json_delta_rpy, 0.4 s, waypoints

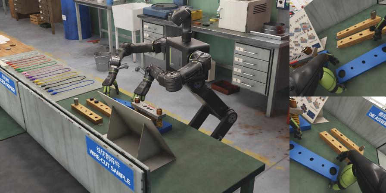R 516 -94 48, -9 16 -98, 88 48 0, 76, tips 15 1 124, 23 93 126, 6 92 125, -10 40 66, -21 39 59. L 417 78 45, 8 -14 -99, -86 -50 0, 76, tips 15 -1 125, 24 -92 126, 6 -92 125, -10 -40 66, -21 -39 60. Base. Camera 1195 1846 939, -39 -83 -41, -90 43 -3

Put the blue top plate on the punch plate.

{"right": {"position": {"x": 1.4, "y": -1.4, "z": -32.8}, "rotation": {"roll": 0.0, "pitch": 0.1, "yaw": 0.5}, "thumb": {"thumb_x": 0.1, "thumb_y": -0.2, "thumb_z": 0.0}, "index": {"index_x": 0.6, "index_y": 0.1, "index_z": -0.8}, "middle": {"middle_x": 0.0, "middle_y": 0.2, "middle_z": 0.0}, "ring": {"ring_x": 0.0, "ring_y": 0.0, "ring_z": 0.1}, "little": {"little_x": -0.4, "little_y": 0.0, "little_z": 0.1}}, "left": {"position": {"x": 1.8, "y": 2.7, "z": -28.0}, "rotation": {"roll": -0.7, "pitch": 0.0, "yaw": -2.1}, "thumb": {"thumb_x": 0.1, "thumb_y": -0.7, "thumb_z": 0.0}, "index": {"index_x": 0.0, "index_y": -0.2, "index_z": 0.0}, "middle": {"middle_x": 0.0, "middle_y": -0.2, "middle_z": 0.0}, "ring": {"ring_x": 0.0, "ring_y": -0.1, "ring_z": -0.1}, "little": {"little_x": 0.3, "little_y": -0.1, "little_z": -0.5}}, "base": {"forward": 0.0, "left": 0.1, "turn_left": 0.0}}
